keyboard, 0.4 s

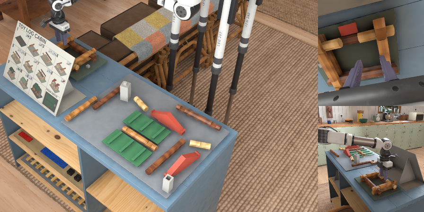R -454 1257 1751, 1 100 -1, -77 1 64, 40. Base. Camera 1360, 3 70 71, 100 -5 0

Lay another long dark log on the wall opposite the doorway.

> d77 s56 q1
